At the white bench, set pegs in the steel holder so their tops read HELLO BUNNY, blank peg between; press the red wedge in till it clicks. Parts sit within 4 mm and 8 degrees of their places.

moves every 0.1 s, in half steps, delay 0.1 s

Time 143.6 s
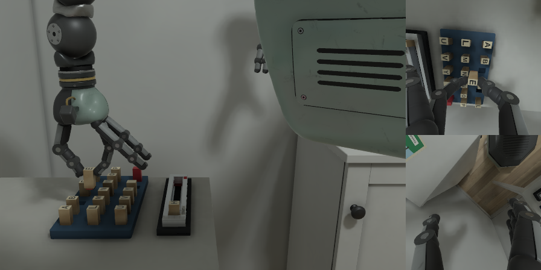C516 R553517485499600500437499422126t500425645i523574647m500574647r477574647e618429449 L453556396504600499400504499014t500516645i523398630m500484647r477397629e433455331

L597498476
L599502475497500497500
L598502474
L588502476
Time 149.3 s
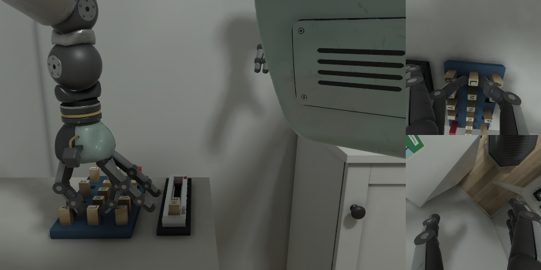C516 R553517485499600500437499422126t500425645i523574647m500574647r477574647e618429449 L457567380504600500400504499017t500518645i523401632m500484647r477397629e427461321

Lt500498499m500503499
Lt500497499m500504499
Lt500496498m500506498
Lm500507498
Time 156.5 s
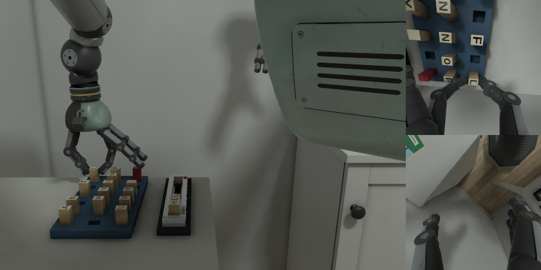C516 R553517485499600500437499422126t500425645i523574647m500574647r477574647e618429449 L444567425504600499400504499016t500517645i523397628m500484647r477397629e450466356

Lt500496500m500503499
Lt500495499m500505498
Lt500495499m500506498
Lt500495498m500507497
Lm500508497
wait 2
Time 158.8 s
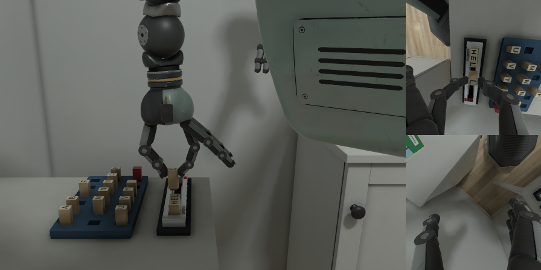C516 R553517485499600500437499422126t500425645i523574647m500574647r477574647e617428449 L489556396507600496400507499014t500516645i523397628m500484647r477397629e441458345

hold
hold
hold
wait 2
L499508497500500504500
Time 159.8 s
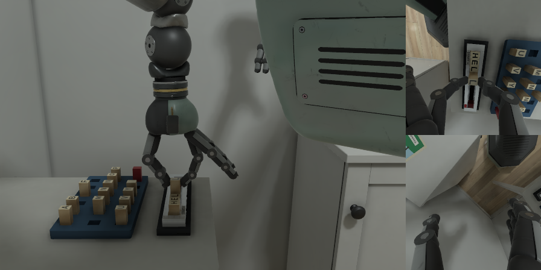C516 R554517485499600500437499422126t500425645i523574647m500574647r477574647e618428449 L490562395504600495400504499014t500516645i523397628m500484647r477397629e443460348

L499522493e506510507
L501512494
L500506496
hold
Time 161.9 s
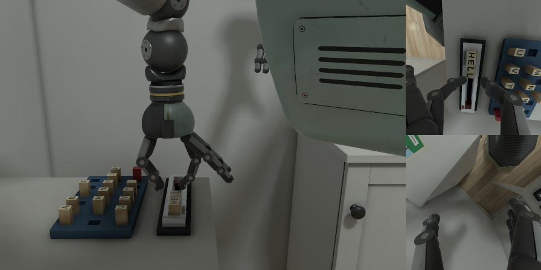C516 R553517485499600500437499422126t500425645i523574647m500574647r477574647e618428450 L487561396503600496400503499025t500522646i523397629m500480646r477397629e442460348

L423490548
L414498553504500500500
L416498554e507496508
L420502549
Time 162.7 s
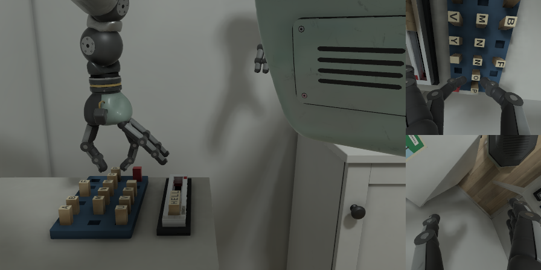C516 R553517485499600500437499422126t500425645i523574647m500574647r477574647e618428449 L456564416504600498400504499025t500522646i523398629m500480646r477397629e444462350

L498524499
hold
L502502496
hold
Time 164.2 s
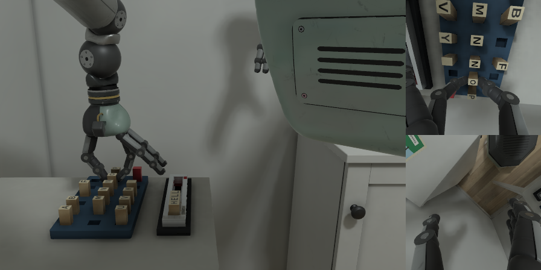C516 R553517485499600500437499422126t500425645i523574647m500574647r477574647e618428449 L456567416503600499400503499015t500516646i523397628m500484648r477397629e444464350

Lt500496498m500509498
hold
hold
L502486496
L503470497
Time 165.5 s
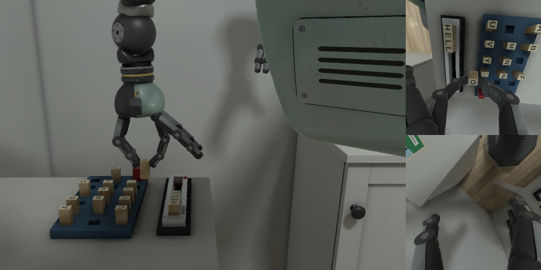C516 R553517485499600500437499422126t500425645i523574647m500574647r477574647e618428450 L479556404505600497400505499014t500516645i523397628m500485648r477397629e443456347

L554502468
L534500478499500497500
L517500488
hold
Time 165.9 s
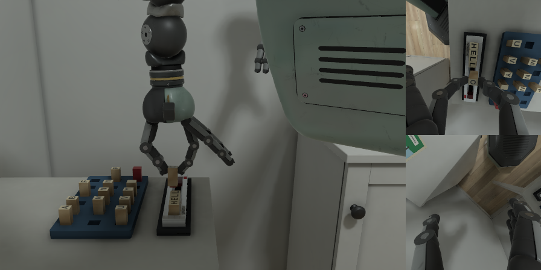C516 R553517485499600500437499422126t500425645i523574647m500574647r477574647e617428450 L489556399506600495400506499014t500516645i523397628m500485648r477397629e443458348

hold
hold
hold
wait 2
L501508498
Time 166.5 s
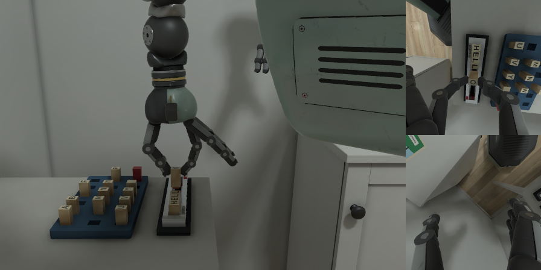C516 R553517485499600500437499422126t500425645i523574647m500574647r477574647e618428450 L490556399506600495400506499014t500516645i523397628m500485648r477397629e443458348

L501518498498500499500
L500530496
L500538496
L501534494
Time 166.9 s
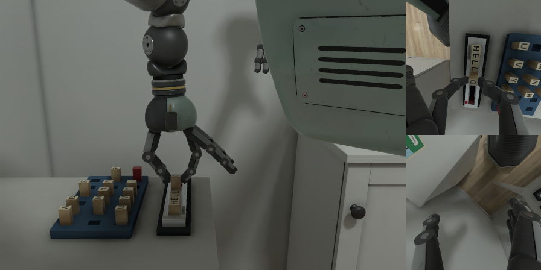C516 R553517485499600500437499422126t500425645i523574647m500574647r477574647e618428450 L490563398506600494400506499014t500516645i523397628m500485648r477397629e443462349

L501522494
L501512494
L500506496
hold
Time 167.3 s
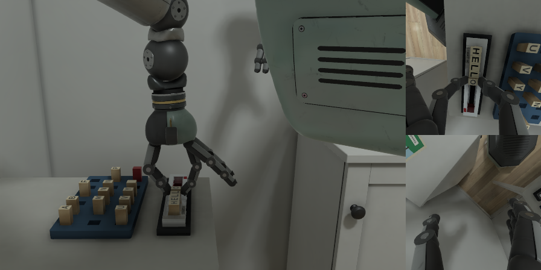C516 R553517485499600500437499422126t500425645i523574647m500574647r477574647e618428449 L490566398506600494400506499014t500516645i523397628m500485648r477397629e443464350

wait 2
Lt500500499m500500499
Lt500501500m500501500
Lm500499500
hold
Lt500501500m500499500
Lt500502500m500499500
Lt500505500m500495499
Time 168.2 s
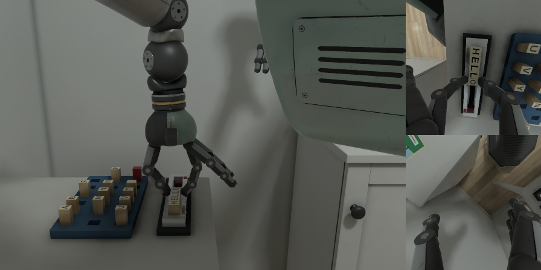C516 R553517485499600500437499422126t500425645i523574647m500574647r477574647e618428450 L490566398506600494400506499018t500518645i523397628m500483648r477397629e443464350

L501496498t500506500m500495499
L501484498t500503500i500501501m500496499
L496470500502500501500m500499499
L468464512504500502500e493468486
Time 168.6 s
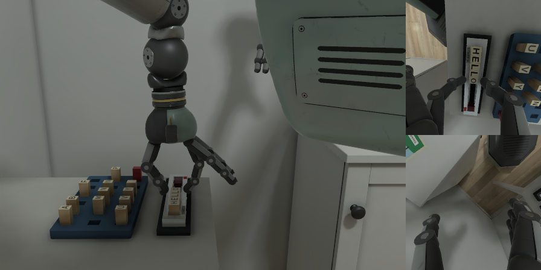C516 R553517485499600500437499422126t500425645i523574647m500574647r477574647e618428450 L489563398506600495400506499026t500522645i523397629m500479647r477397629e443463349

L439468523504500502500
L417480533504500502500
L411498536505500502500
L428520529
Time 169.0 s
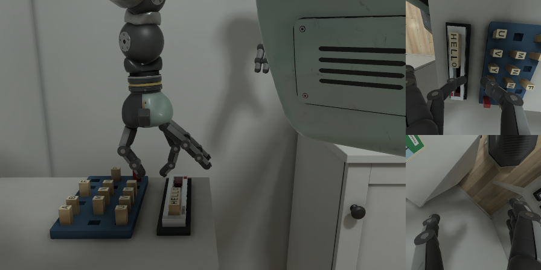C516 R553517485499600500437500422126t500425645i523574647m500574647r477574647e617428449 L473560405505600498400505499026t500522645i523398629m500479647r477397629e440459345

L458536516503500503500
L481536507
L496526500
L502512496502500501500
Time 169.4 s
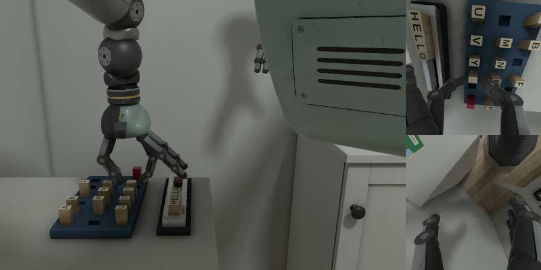C516 R553517485499600500437499422126t500425645i523574647m500574647r477574647e618428449 L467567408504600499400504499026t500522645i523398629m500479647r477397629e440463346

L502504496
hold
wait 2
Lt500494500i500499499m500506500
hold
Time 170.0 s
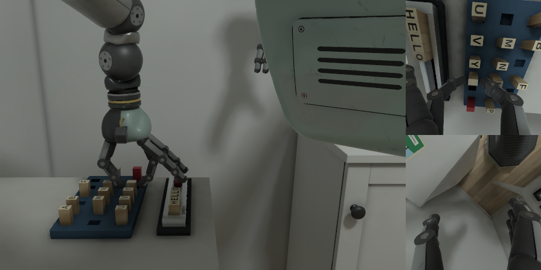C516 R553517485499600500437499422126t500425645i523574647m500574647r477574647e618428449 L467567407503600499400503499026t500522645i523398629m500479647r477397629e440463346

hold
hold
Lt500498499m500503499
Lt500497498m500504499
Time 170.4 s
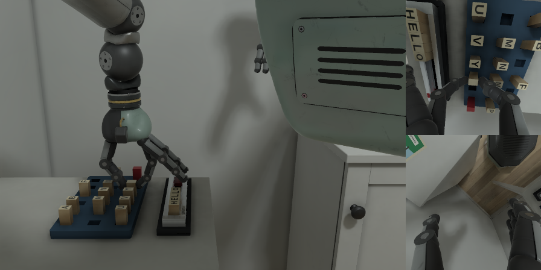C516 R553517485499600500437499422126t500425645i523574647m500574647r477574647e618428449 L467567407503600499400503499016t500517646i523397628m500484647r477397629e440463346

Lt500496498m500506499
Lt500495498m500507499
Lm500508498
Lt500495499
hold
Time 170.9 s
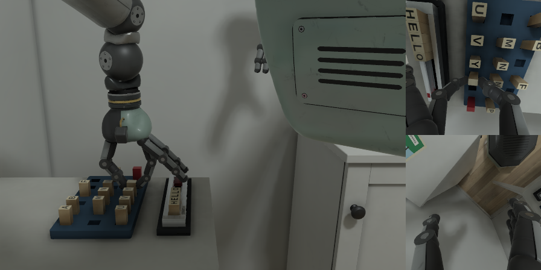C516 R553517485499600500437499422126t500425645i523574647m500574647r477574647e618428449 L467567407503600499400503499014t500516645i523397628m500485647r477397629e440463346

hold
L501488498
L502474496
L507454494498500499500
L519442493
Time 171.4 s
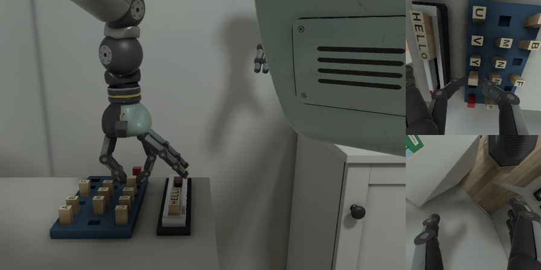C516 R553517485499600500437499422126t500425645i523574647m500574647r477574647e618428449 L468562407504600499400504499014t500516645i523397628m500485647r477397629e440460345

L548456487497500497500e512474508
L578476478e517486516
L583492476496500498500
L573500480496500498500
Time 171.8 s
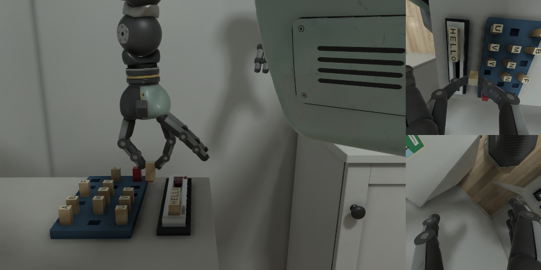C516 R553517485499600500437500422126t500425645i523574647m500574647r477574647e618428449 L480556405505600497400505499014t500516645i523397628m500485647r477397629e442456346

L553502485
L531500490499500497500
L514500493
L504500495
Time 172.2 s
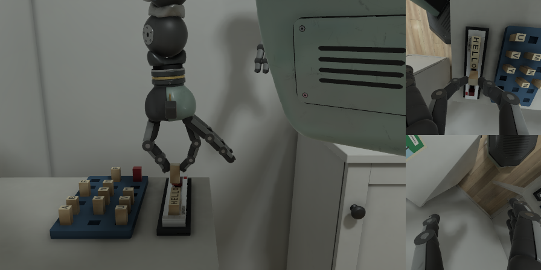C516 R553517485499600500437499422126t500425645i523574647m500574647r477574647e617428450 L489556402506600496400506499014t500516645i523397628m500485647r477397629e445458350

hold
hold
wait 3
L499508497498500499500
L499520497
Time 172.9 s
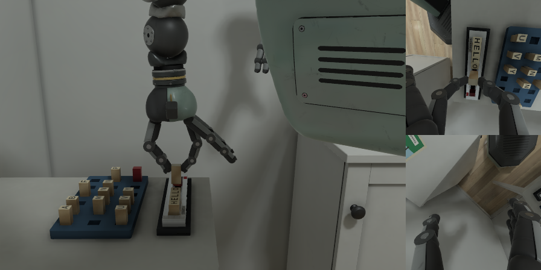C516 R553517485499600500437499422126t500425645i523574647m500574647r477574647e618428450 L490557402506600495400506499014t500516645i523397628m500485647r477397629e445458350

L502532496
L502538496
L501532494
L499522493
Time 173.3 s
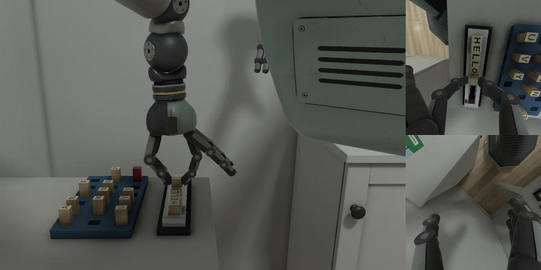C516 R553517485499600500437499422126t500425645i523574647m500574647r477574647e618428450 L490565402507600494400507499014t500516645i523397628m500485647r477397629e445463351

L500512496
L500506496
hold
hold
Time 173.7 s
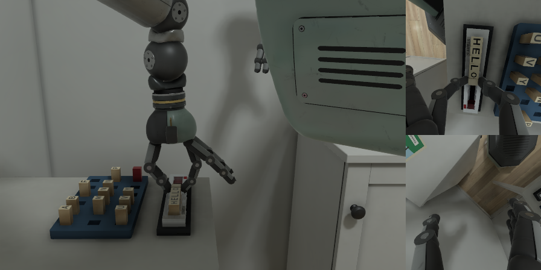C516 R553517485499600500437499422126t500425645i523574647m500574647r477574647e618428449 L489567401507600495400507499014t500516645i523397628m500485647r477397629e445465351

hold
Lt500500499m500500499
Lt500499500m500501500
Lt500501500m500499500
hold
Lt500501500m500499500
Lt500502500
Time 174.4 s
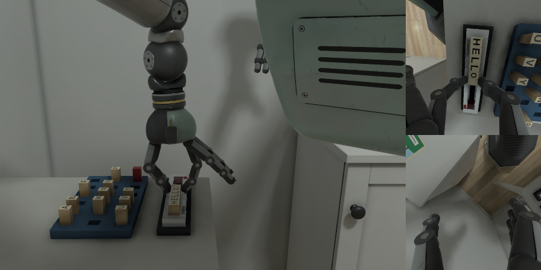C516 R553517485499600500437499422126t500425645i523574647m500574647r477574647e618428450 L489567401507600495400507499017t500517645i523397628m500483648r477397629e445465351

L501498498t500505500m500495500
L501496498m500496499
L501484498i500501501m500497499
L495472496
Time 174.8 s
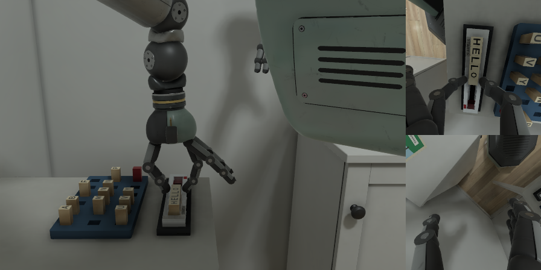C516 R553517485499600500437499422126t500425645i523574647m500574647r477574647e618428450 L490566401507600495400507499024t500521645i523397628m500480647r477397629e445464351

L470464489502500501500
L439466479e471468458
L413480474502500501500
L400492470504500502500
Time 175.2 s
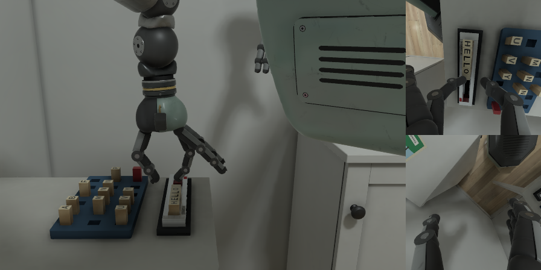C516 R554517485499600500437499422126t500425645i523574647m500574647r477574647e618428449 L481559399506600496400506499026t500522645i523397629m500479647r477397629e439458343

L393498469503500503500
L393498469503500503500
L399500471
L405506472503500503500e478496452
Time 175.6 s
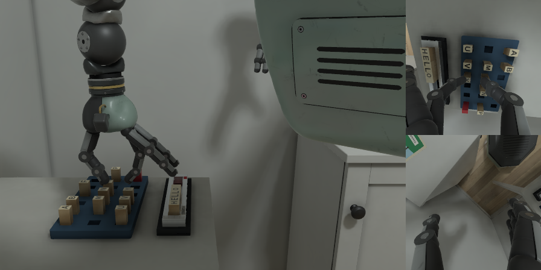C516 R553517485499600500437499422126t500425645i523574647m500574647r477574647e618428449 L458559393505600498400505499026t500522645i523398629m500479647r477397629e431457329

L430520479e486504472
L458534485
L482536492
L497526497502500501500
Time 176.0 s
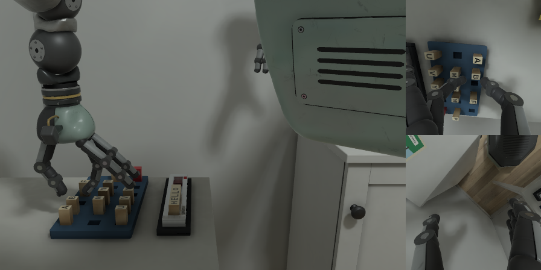C516 R553517485499600500437499422126t500425645i523574647m500574647r477574647e618429449 L445565389504600499400504499026t500522645i523398629m500479647r477397629e429460325

L501514498
hold
hold
hold
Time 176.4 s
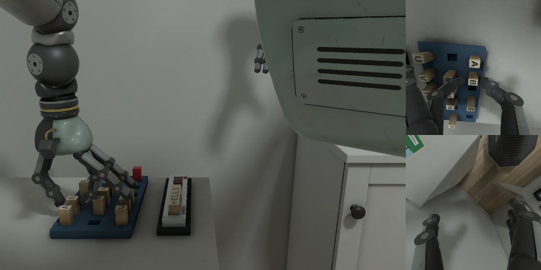C516 R553517485499600500437499422126t500425645i523574647m500574647r477574647e618428449 L445567389504600499400504499026t500522645i523398629m500479647r477397629e429461325

hold
Lt500494500i500499499m500506500
hold
hold
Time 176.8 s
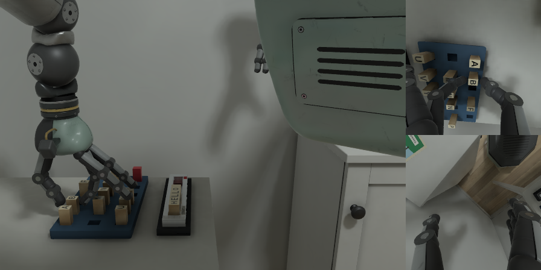C516 R553517485499600500437499422126t500425645i523574647m500574647r477574647e618428449 L445567389504600500400504499022t500521645i523397629m500481647r477397629e429461325

hold
Lt500498500m500502500
Lt500497499m500504499
Lt500496499m500505499
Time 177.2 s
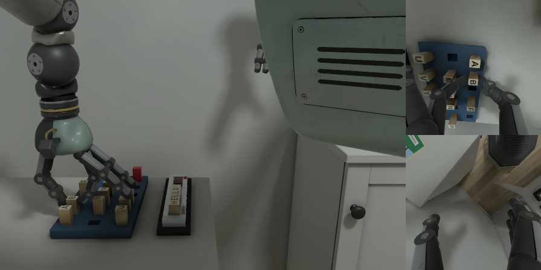C516 R553517485499600500437499422126t500425645i523574647m500574647r477574647e618428449 L445567389504600500400504499016t500517645i523397628m500484647r477397629e429461325

Lt500495498m500507498
Lt500495498m500507498
Lt500494497m500508497
hold
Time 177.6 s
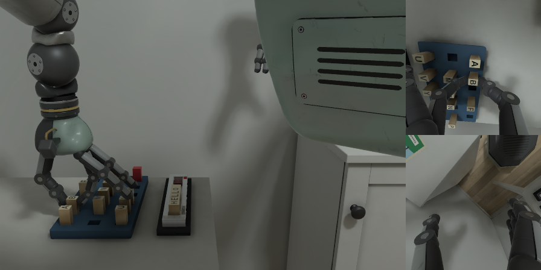C516 R553517485499600500437499422126t500425645i523574647m500574647r477574647e618428449 L445567389504600500400504499014t500516645i523397628m500485647r477397629e429461325

hold
L502486496
L502472496
L511450501498500499500
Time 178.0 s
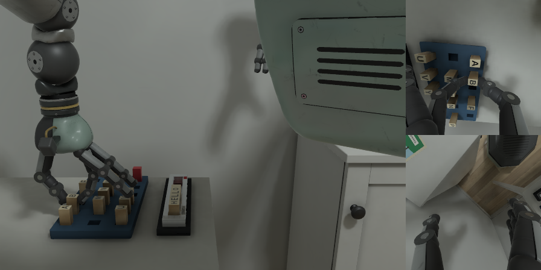C516 R553517485499600500437499422126t500425645i523574647m500574647r477574647e618428449 L445565389504600500400504499014t500516644i523397628m500485647r477397629e428460325

L525440507
L555452519498500499500
L582476528498500499500e526488549
L597494533e530498560
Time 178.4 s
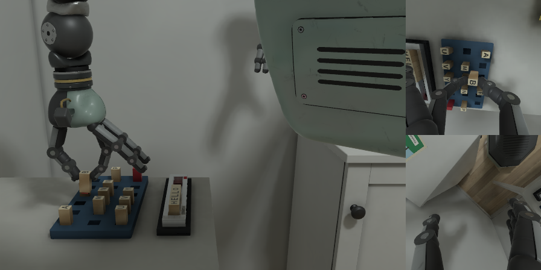C516 R553517485499600500437500422126t500425645i523574647m500574647r477574647e618429449 L456556393504600498400504499014t500516644i523397628m500485647r477397629e432455330

L599500534497500497500e533508563
L598502531e538510566
L593502532499500497500
L586502528499500497500
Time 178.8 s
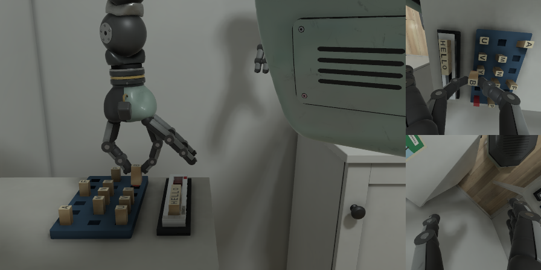C516 R553517485499600500437499422126t500425645i523574647m500574647r477574647e618428449 L474556400505600496400505499014t500516644i523397628m500485647r477397629e438456340

L575502523
L556500517
L534498511
L516498503
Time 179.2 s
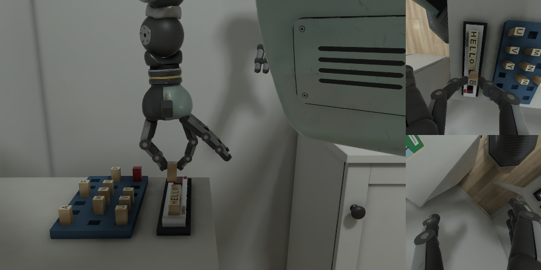C516 R554517485499600500437499422126t500425645i523574647m500574647r477574647e617428449 L489556406506600496400506499014t500516644i523397628m500485647r477397629e446458351

hold
hold
hold
hold
hold
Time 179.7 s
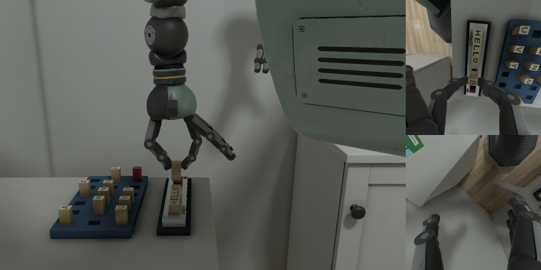C516 R553517485499600500437499422126t500425645i523574647m500574647r477574647e618428449 L490556406506600496400506499014t500516644i523397628m500485647r477397629e446458352

hold
L499510497498500495500
L499522497499500493500
L499534497500500496500
L500538496
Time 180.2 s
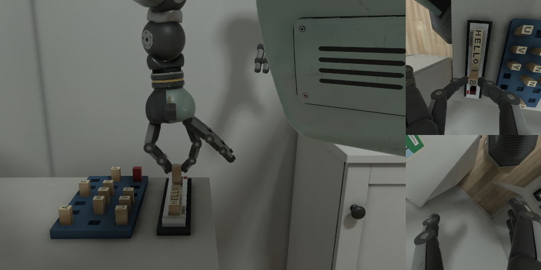C516 R553517485499600500437499422126t500425645i523574647m500574647r477574647e618428449 L490559406509599495400509499014t500516644i523397628m500485647r477397629e446460351

L501532494
L501522494
L501512494
L500506496
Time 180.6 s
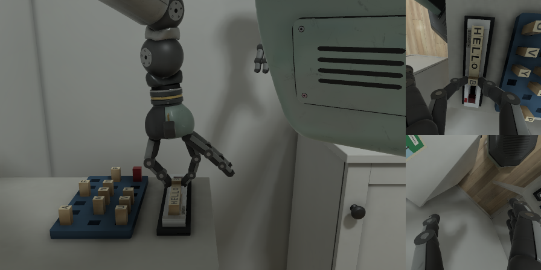C516 R553517485499600500437499422126t500425645i523574647m500574647r477574647e618428449 L489566405510599495400510499014t500516644i523397628m500485647r477397629e445465352

hold
hold
hold
L502498496t500500501m500501500
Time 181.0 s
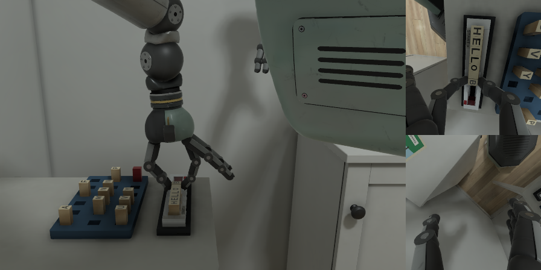C516 R553517485499600500437499422126t500425645i523574647m500574647r477574647e618428449 L489567405510599495400510499014t500516644i523397628m500485647r477397629e445466352

Lt500499500m500501500
Lt500501500m500499500
hold
Lt500501499m500499499
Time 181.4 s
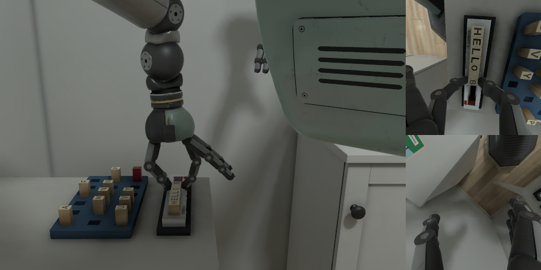C516 R553517485499600500437499422126t500425645i523574647m500574647r477574647e618428449 L489567405510599495400510499017t500518645i523397628m500483647r477397629e445466352

Lt500502500m500499500
Lt500505500m500496500
L501496498t500504500
L501484498
L496472494i500501501
L480466476501500503500m500500499e484470477
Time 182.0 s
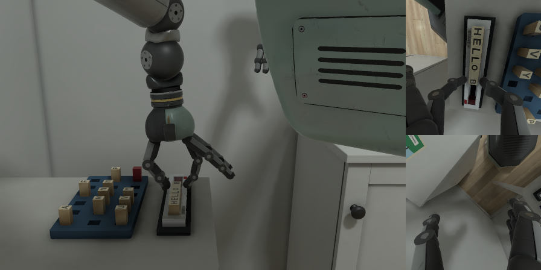C516 R553517485499600500437499422126t500425645i523574647m500574647r477574647e618428449 L489565405510599495400510499025t500521645i523397628m500479647r477397629e445464351

L462466454503500503500e471468458
L445478433503500503500e453478435
L433490421503500503500e451486425
L431500420502500505500
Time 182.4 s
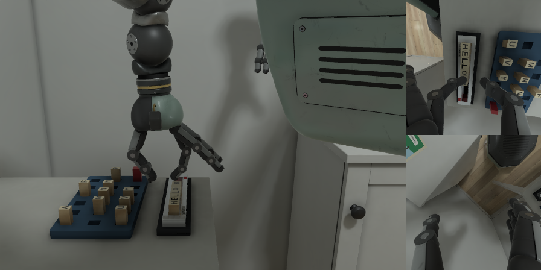C516 R554517485499600500437499422126t500425645i523574647m500574647r477574647e618428449 L482559397508600497400508499025t500522645i523397629m500480646r477397629e438459343

L438504428502500505500
L456522447503500503500
L477536470503500503500
L490536484
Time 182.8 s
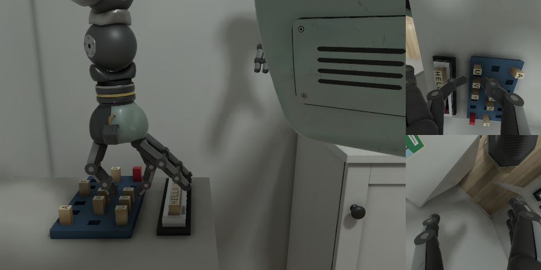C516 R553517485499600500437499422126t500425645i523574647m500574647r477574647e618428450 L469563381505600499400505499025t500522645i523398629m500480646r477397629e429460326

L496524494
L501512498
hold
hold
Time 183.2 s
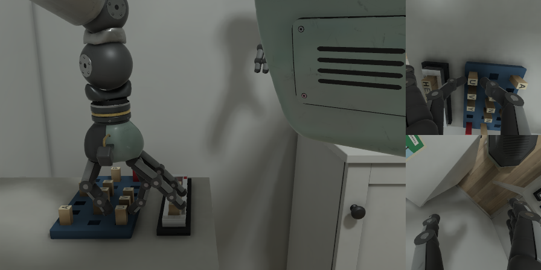C516 R553517485499600500437499422126t500425645i523574647m500574647r477574647e618428450 L468567380504600499400504499025t500522645i523398629m500480646r477397629e429463326

L499498497
hold
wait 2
Lt500495500i500499499m500506500
hold
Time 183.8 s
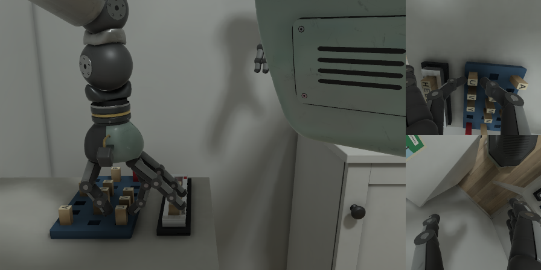C516 R553517485499600500437499422126t500425645i523574647m500574647r477574647e618428450 L468567380504600499400504499024t500521645i523398629m500480646r477397629e429462326

hold
hold
Lt500497500m500502500
Lt500496501m500503500
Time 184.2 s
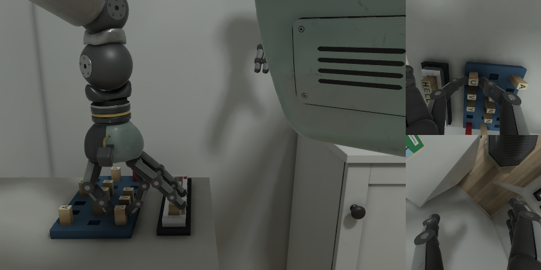C516 R553517485499600500437499422126t500425645i523574647m500574647r477574647e618428450 L468567380504600499400504499016t500518645i523397628m500484647r477397629e429462326

Lt500495501m500505500
Lt500495500m500506499
Lt500495499m500508498
Lm500509497
hold
